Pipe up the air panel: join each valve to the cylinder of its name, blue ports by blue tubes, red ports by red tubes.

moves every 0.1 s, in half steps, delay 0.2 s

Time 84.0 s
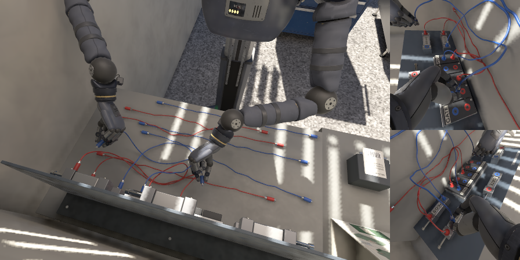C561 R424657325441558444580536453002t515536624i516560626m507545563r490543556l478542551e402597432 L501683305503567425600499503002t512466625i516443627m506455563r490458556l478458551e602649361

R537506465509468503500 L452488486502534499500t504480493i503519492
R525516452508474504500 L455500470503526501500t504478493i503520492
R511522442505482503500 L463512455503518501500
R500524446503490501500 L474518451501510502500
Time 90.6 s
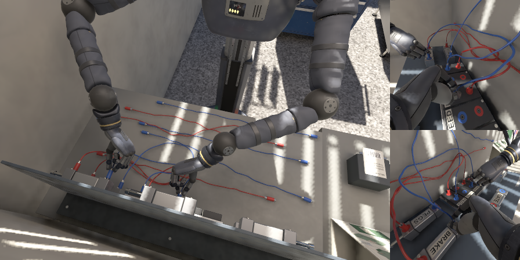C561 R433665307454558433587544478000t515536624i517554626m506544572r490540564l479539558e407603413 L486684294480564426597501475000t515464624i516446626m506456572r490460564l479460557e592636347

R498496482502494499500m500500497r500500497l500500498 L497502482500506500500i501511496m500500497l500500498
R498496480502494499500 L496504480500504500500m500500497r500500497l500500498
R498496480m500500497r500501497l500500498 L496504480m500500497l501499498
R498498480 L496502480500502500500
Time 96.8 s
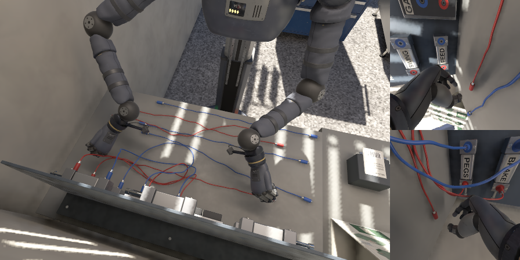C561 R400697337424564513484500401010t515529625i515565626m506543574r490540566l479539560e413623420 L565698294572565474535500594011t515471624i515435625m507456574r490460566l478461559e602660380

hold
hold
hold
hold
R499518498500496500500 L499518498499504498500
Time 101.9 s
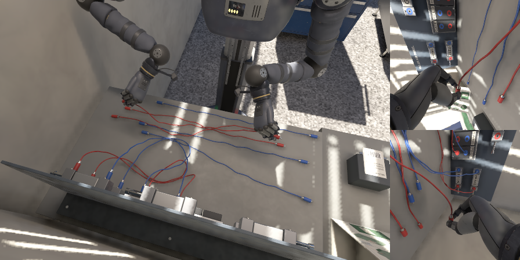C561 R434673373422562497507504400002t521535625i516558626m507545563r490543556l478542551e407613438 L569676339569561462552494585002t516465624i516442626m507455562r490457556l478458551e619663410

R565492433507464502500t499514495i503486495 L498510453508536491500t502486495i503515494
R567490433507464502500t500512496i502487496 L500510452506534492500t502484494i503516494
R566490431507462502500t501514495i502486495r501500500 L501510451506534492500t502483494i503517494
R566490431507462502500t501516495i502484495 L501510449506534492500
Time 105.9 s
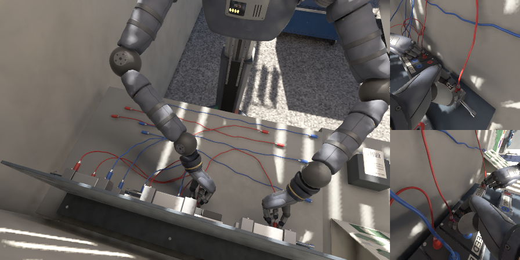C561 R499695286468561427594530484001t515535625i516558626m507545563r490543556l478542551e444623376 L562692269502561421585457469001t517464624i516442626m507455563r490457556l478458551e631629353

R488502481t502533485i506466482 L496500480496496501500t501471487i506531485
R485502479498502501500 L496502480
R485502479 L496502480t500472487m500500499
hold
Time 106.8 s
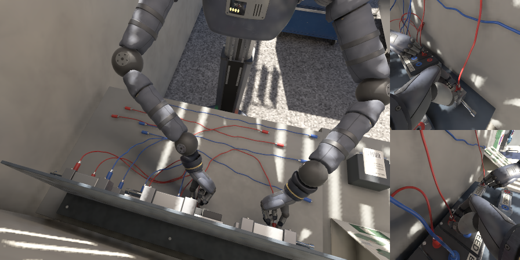C561 R499695285467560427594529481000t516536625i517557626m507545563r490543556l478542551e445624376 L561692268504559420586457473000t518463624i516442626m507455562r490457556l478458551e630630353

R501502502t500499500i500501500 L501502504t500502500i500499500
Rt501498500i501503500 L501500502t501502500i500498500
R499498503t500498500i500504500 Lt501502499i500496499
Rt500494499i499507499m500500502r500499502l500499501 L501500502t500505499i500494499m500500502r500501502l500501501
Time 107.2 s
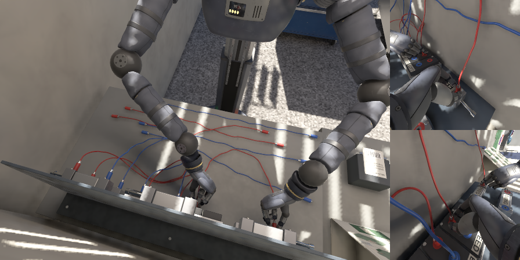C561 R499695286467560427594529481004t515533625i516560627m507545563r490543556l478542551e444625377 L561692269504559420586457473005t518467624i516440626m507455562r490457556l478458551e631630354

R502504508502502499500t500495499m500497504r500498504l501498505 L502504508500498500500t498505500m500503504r500500504l500500503
R504508513502506499500t500497499i499503499m500499507r500499503l500499503 L505506515500496500500t497503501i499498500m499501505r500501504l500501504
R507510517502508499500m500500504r500499506l501498503 L508508520498494501500m499502508l501503504
R506508519502508499500t500501500i500499500m500500503l501498503 L509506522498494501500m500500503r501503504l501502505
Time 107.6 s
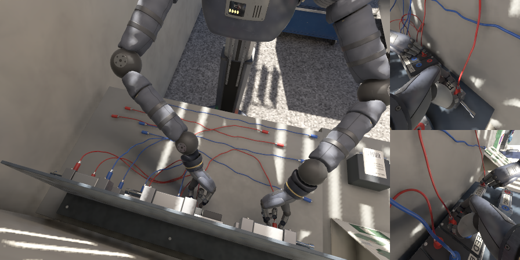C561 R499696287466561428594529480011t515528624i516566626m507543566r490541559l478540554e444625378 L562693270505559420586457474011t517471624i516434625m507457565r490457559l478459553e632630355

Rm500500502r500499505 L505504515498496501500i500501500m500500505r500502504
R501502504r500500502l500500502 Lm500499504r500501505
Rm500500502r500500502 L500502500r500500502l501500501
Rm500500502l500500501 Lr500500502
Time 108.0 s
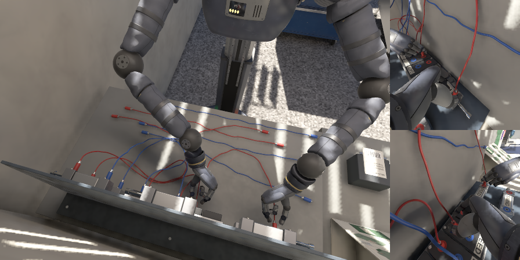C561 R500697290463561430593529477011t515529624i515566626m507543570r490540565l479538558e444628380 L563694274507558419587457477011t515471624i515435626m506457572r490460564l478461559e634632358

Rm499500502l500500501
Rm499500502
Rm500501502
hold
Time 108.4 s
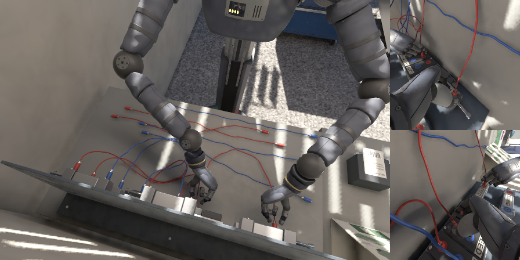C561 R500697290463562430593529477010t515529624i516565626m506543573r490540566l479539559e444628380 L563694274507558419587457477011t515471624i515435626m506457574r490460566l479461559e634632358

Rt500504500i500496500m500501501 Lt500496500i501505500
R496496501501502502500t500505500i500495500 L496498499499500498500t500495500
R494494502i500494500 L494496500t499495500i500506500
Rt500504500i501494500 L494496500t499495500i500505500
Rt500504500i501494500 L496498501500498500500t500495500i501505500
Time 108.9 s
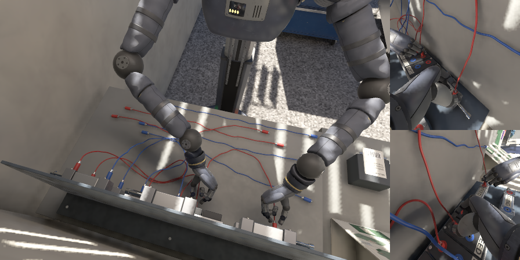C561 R500697290462561431592530476005t515533624i516562626m506544574r490540566l478539559e444628380 L563694274508558419587456477005t515467624i516439626m506457574r490460566l479461559e634632358

R500500500t500504500i501494500 Lt500495500i501506500
Rt499504500i500494500 L500500500500500500500t500500499i501506500
Rt500503499i500496498 Lt500496498i500504498
R499500498t500507497i501492496m500500498r500500498l500501499 Lt501491497i501507497m500500498r500500498l500499498
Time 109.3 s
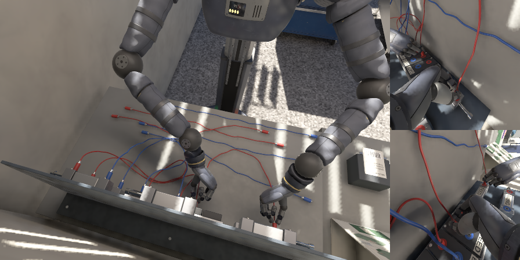C561 R499696290462561431592530476000t515536625i516556626m506544574r490540566l478539559e444628380 L562693274509558419587456478000t515464625i516444626m506457574r490460566l479461559e633632358

R496500493500496500500t501509496i502492496m500500497r500500497l501501497 L498500492502504499500t501489497m500500497r500500497l500500497
R492498488502494499500t501510497i502490497m500500497 L496498489504506499500t501493499i501503499m500500497r500500497
R491496486502494499500m500500497r500500497l501501498 L498496486502506499500i501505498m500500497r500500497l500500498
R495496483502494499500t500509498m500500497r500500497l500500498 L499496484502506499500t499494498i501507497m500500497r500500497l501499498
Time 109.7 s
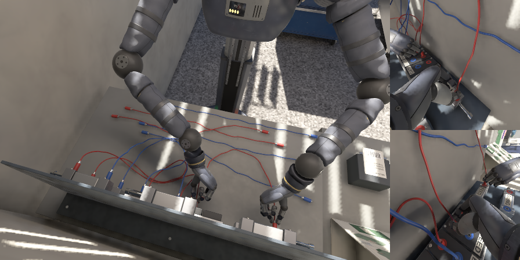C561 R499697290463562430593530477000t515536624i516554625m506544572r490540565l479539558e444627379 L562694273508558419587456477000t516463624i516445626m506456572r490460564l479461557e633632357

R494498481m500500497l500500498 L498498482t499493498i501509497m500500497l501499498
R494498481500496500500m500500497r500500497l500500498 L498498482500504500500t498492497m500500497r500499497l500499498
Li501510497m500500497l500500498
R492500482m500500497r500500497l500501498 Lm500500497r500499497l500500498
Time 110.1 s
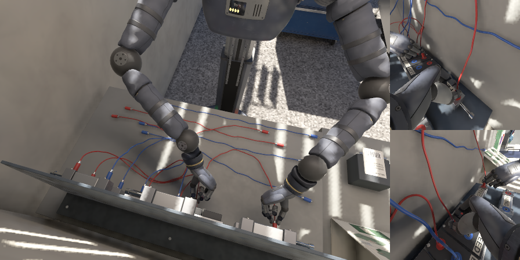C561 R499696289466563430594530482000t517536625i517554626m506544568r491540561l479540555e443624377 L563693273505560420585456472000t518462624i517444626m506456568r490460561l479460555e633630355

L497500482500500500500m500500497l500499498
Rm500500497r499501498l500501498 Lm500499498r500499498
hold
hold
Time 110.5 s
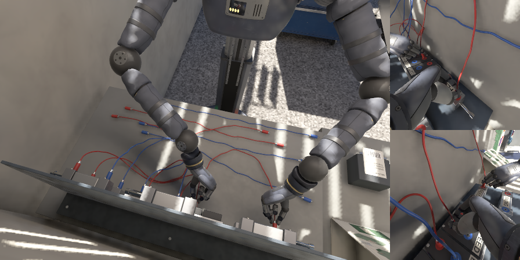C561 R499696289467563430594530483000t517536625i517554626m506544565r491540558l479541552e443624377 L562693273504560420585456471000t518462624i516444626m507456564r490459558l478459552e633630355

R493502479m500501499r500501499l500501499 L500502481m500499499r499499499
R495504477500498500500 L503502476500502500500
R491504471500494500500 L502500468502506499500
R482502464502490499500r500501499 L496498461502510499500
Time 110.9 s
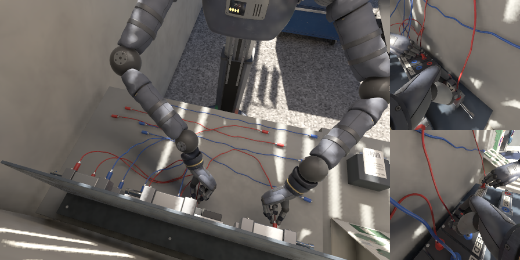C561 R500696289467564430594530483000t518536625i517554626m506545563r490542557l478542551e444624377 L563693273504561421585456471000t518462624i516444626m507455563r490458556l478459552e633630355

R477500459502490499500 L495496458503510501500
R474498456500492500500 L496496459503508501500
R474498456499496503500 L496498459500504500500
hold
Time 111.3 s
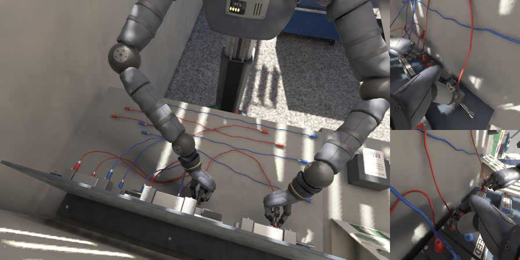C561 R500696288473566429595529490000t521538624i517556626m506545563r490543556l478542551e444619374 L563692271499563423583457464000t519461624i517443626m507454563r490458556l478459551e631628353

hold
hold
hold
R493502490498502501500t495505498i501490496m500500501r500500501l501499501 L498500488498500501500t498497499i500506498
R501500510500500500500t495499499i500497498m500500502r500499502l500500503 L503500510499500498500t499500500i500501500e526490511
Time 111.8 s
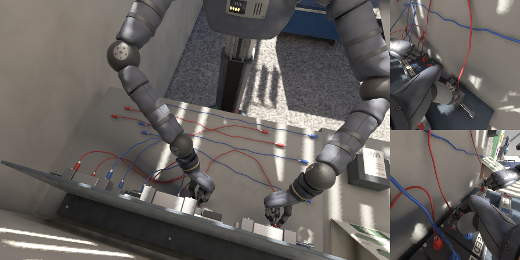C561 R499695287474566429595529492000t521539624i517557626m506545563r490543556l478542551e445616372 L563692271498564423582457462000t519460623i517443626m507454563r490458556l478459551e630628352

R504500513t495492500i499505499m500500506r500498506l501498506 L502500514t500502500i500499500e523490507
R503494518t496491501i498508500m500499506r500498509 L503494516t501502500i500497500
R508476533t497491501i498508500r500499507l500499503 L507482529t501503500i500496500
R511460549498502501500t499495501i499504500m500500502r500500504l500500502 L511470541501498502500t499506500i499493499m500500502r500501502l500500502
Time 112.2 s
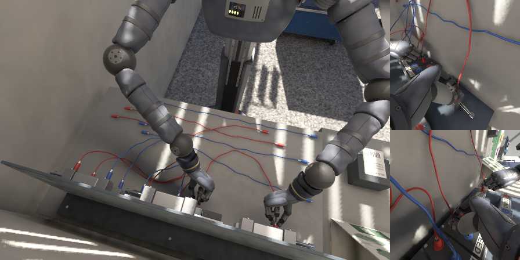C561 R499696288474566430595529492003t517535624i517559625m506545567r490541560l479541555e441618375 L563693272499564423581456462000t518463624i516442626m507454563r490458556l478459551e634626353

R506444559498508501500t500499500m500500502e458498532 L517464547499494503500t498506500m500502507r501503503l500501504
R493436559497518499500m500500502l500500502 L521466548497488503500t497505500m500501504r500501506l500501503
R477440553496526499500m500500502 L520480536497480505500i500499500m500501506r500500504l501503504
R467452548495532497500m500500502l500499501 L519498519496474508500m500500505r500501503l501501504
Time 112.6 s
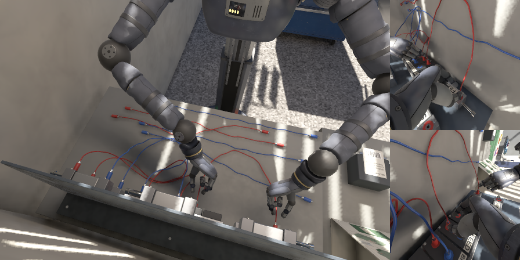C561 R500686299471565430595529488011t515528625i515565626m506544571r490540566l478540558e433618382 L566686281501564423583457465008t517469624i516435625m507456567r490460559l478459554e644623358

R463466541493534498500m500500502 L519506509494472508500t499501501i499501500m500500505r500500502l501501504
R462478539493536498500 L519508507494472508500r500500502l501500502
R462484539493536498500m500500501l501500501 L519508507497474509500r500500502l500500501
R464484539493534498500 L519508509497474509500r500500502
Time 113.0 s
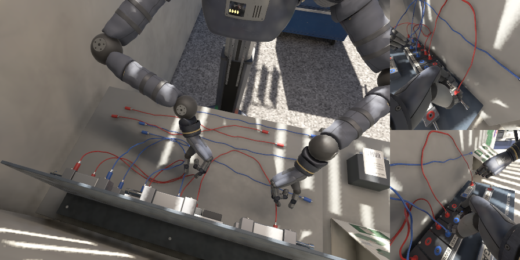C561 R493676310456563436590526465011t515529624i515565626m506544573r490540566l478539559e427622391 L571685285512561422590460483011t515471624i515435625m507456573r490460563l479461559e647627365

R465484540493534498500 L519506509494472508500m500500501
R463482541495536497500 L517506507494472508500
R462484539496536499500 L517506507494472508500
R464484539494534500500 L519508507494472508500
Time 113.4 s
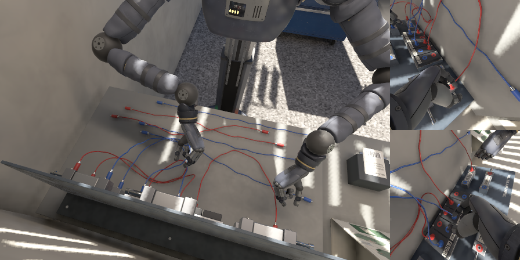C561 R486673318444561444580522444011t515529624i515565626m506544574r490540566l479539560e425625396 L575687286522560423594466500011t515471625i515435625m507456574r490460565l478461559e647630369

R462484539493534498500e495506518 L519508507496472508500
R462482539493536498500e494504514 L519506507495472506500
R462486539495536497500 L519506507494472506500
R462492539496534499500 L519508507494472508500
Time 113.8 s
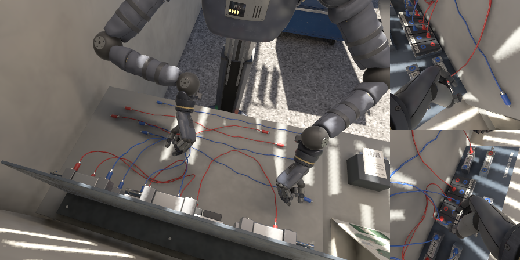C561 R477670327432560458563518424011t515529624i515565626m506544574r490540566l479539560e423628401 L580688288534559427594472521011t515471625i515435625m507456574r490460566l478461559e646636376

R462498539494534500500 L519508507494472508500
R462506539493534498500 L519508507494472508500
R461516537495536497500 L519506507496474508500
R461522537495536497500 L519506507496474508500
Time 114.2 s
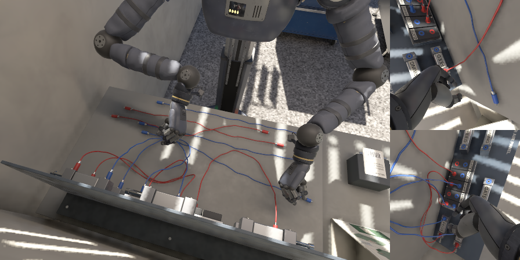C561 R468668336424560474541513410011t515529624i515565626m506544574r490540566l479539560e423630405 L585690289545559433588479541011t515471625i515435625m507456574r490460566l478461559e643643382

R462528539494534500500 L519506507494472508500
R460530540494534500500 L519508507494472508500
R460530540495534497500e501510523 L519506507494472506500
R459530538495534497500e498508521 L521506506495472506500
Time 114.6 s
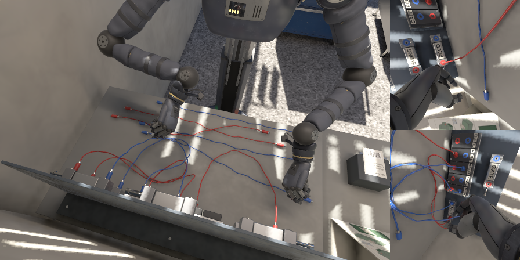C561 R460672345421561492517508402011t515529624i515565626m506544574r490540566l479539560e423633411 L589691291554560441579486559011t515471625i515435625m507456574r490460566l478461559e640648387

R459532538493536498500e501510523 L520508504496472508500
R459534538493536498500 L520506504494474508500
R461546535495532497500 L518506505494474508500
R467562534496528499500 L516508505495476506500
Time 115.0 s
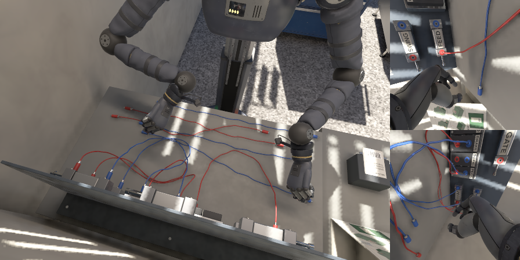C561 R451679354422562510491504400011t515529624i515565626m506544574r490540566l479539560e423636416 L594693293562562452566493575011t515471625i515435625m507456574r490460566l478461559e635653391

R476570524496520499500 L514518504497480505500
R487570512497512499500 L511530503497484505500
R493562504 L507536502
R499548503 L503534501500496500500
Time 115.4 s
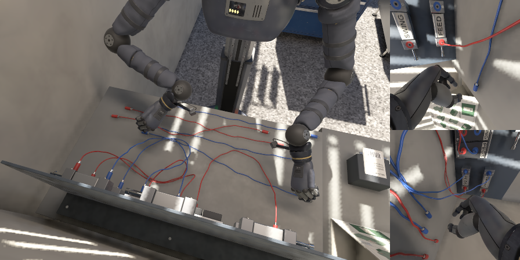C561 R443693362427564523469500405011t515529624i515565626m506544574r490540566l479539560e426640422 L598696294567564462550499586011t515471625i515435625m507456574r490460566l478461559e628657395

R501526502500500500500e505504496 L502520499
L500506500
hold
hold
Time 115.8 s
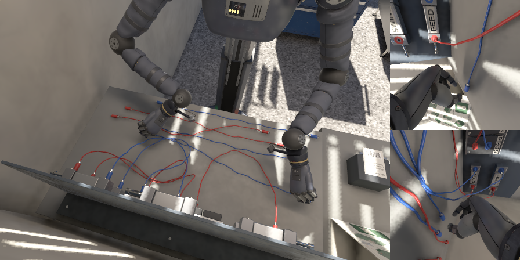C561 R443702362427564525468500405011t515529624i515565626m506544574r490540566l479539560e427642422 L599702294568564464548499588011t515471625i515435625m507456574r490460566l478461559e626658396

hold
R502506499500490500500 L502512499498502501500
R504516501500482500500 L502526499498504501500
R505520503500478500500 L502532499501504502500
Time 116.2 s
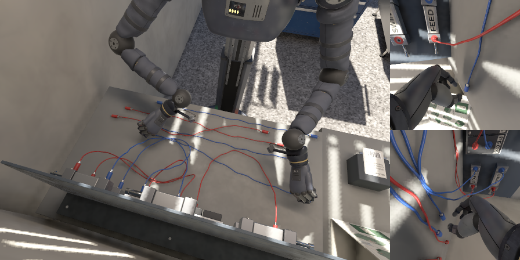C561 R443702362427564524469500405011t515529624i515565626m506544574r490540566l479539560e427642422 L599702294568564463548500588011t515471625i515435625m507456574r490460566l478461559e627658396

R503522501500478500500 L500528500
R501528502500486500500 L500522500
R500530500500494500500 L500516500
R502520499
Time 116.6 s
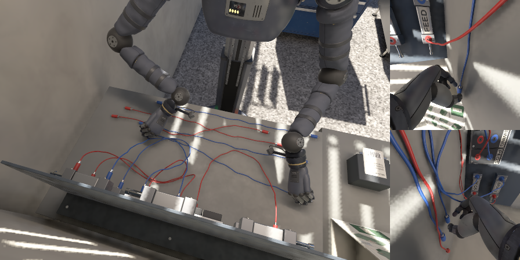C561 R443707362424564512484500401011t515529624i515565626m506544574r490540566l479539560e425641425 L599709294566565462550500587011t515471625i515435625m507456574r490460566l478461559e626658396

L502504499
R500502500
R500502500 L500502500
hold
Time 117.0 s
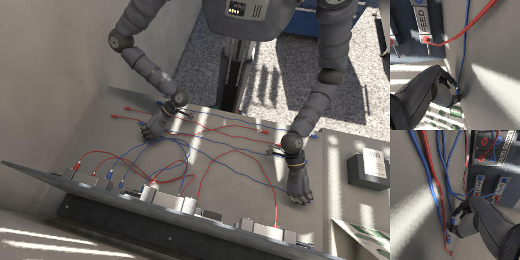C561 R443710362424564512485500401011t515529624i515565626m506544574r490540566l479539560e426642425 L599710294566564462550500587010t514471625i515435625m507456574r490460566l478461559e625659396

Ri500499500 Lt502501499
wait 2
Rt500504500i500495500 Lt501497500i500504500
Rt501505500i501494500 Li501505500
Rt501505500i501493500 Li501506500
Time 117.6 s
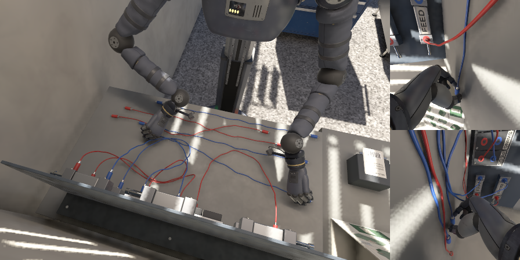C561 R444710362424564511485500401010t514529624i515564626m506544574r490540566l479539560e426642425 L599709294566564462550500587011t515471624i515435626m507456574r490460566l478461559e625659396

Rt500505500i501492500 Lt500497501i501506500
Rt500505500i501492499 Lt500497501i501507500
Rt500501500i501494499 Lt500496500i501508499
Rt501509497i502487496m500500499r500500499l500500499 Lt500494500i501509499
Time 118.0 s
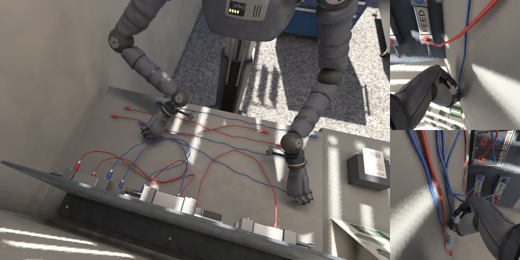C561 R444709362424564511485500401003t515534625i515560627m506544574r490540566l479539560e426642425 L599709294566564462550501587005t515468625i515440627m507456574r490460566l478461559e625659396

Rt502516495i504481494m500500497r500500497l500500497 Lt500494498i501508497
Rt502520493i504477491 Lt501488496i502513495m500500497r500499498l501499498
Rm500500497r500500497l501500497 Lt503482493i504519492r500500497
Rm500500497r500500497 Lt503482493m500500497r500500497l501500497
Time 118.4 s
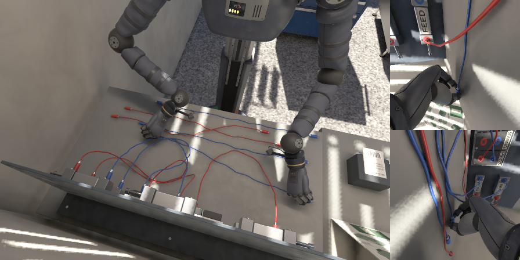C561 R443709362424564511485499401001t515535625i517559627m506544572r490540564l479539558e426642425 L599709294566564462550501587003t514467625i516442627m507456574r490460566l478461559e625659396

Rm500500497r500500497l501500498 Lt502482494i503520492m500500497r500500497l500500498
Rm500500497r500500497l500500498 Lm500500497r500500497l500500498
Lt503483494m500500497r500500497l500500498
Rm500500497r500501497l500500498 Lt503484495i503518493m500500497r500500497l501499498
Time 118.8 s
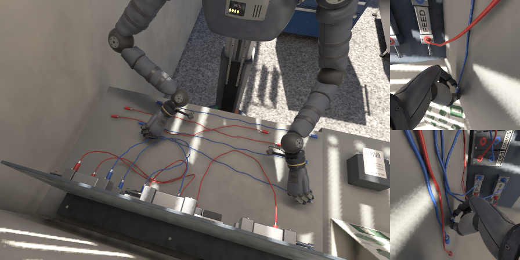C561 R443709362424563511485499401000t513536624i518558627m506544568r490540561l479540555e426642425 L599709294566564462550501587001t514465624i516442626m507456570r490460562l479460556e625659396

R503504503 L503500501t503482494i504520492m500500497l501499498
R503494503m500500497l500501498 L502484508m500500497r500499498l500499498
R502480506 L503466518m500500497r500499498l500500498
R504462511t504516495i500481493m500501498r499501499 L509452541t503485495i499517493l500499498
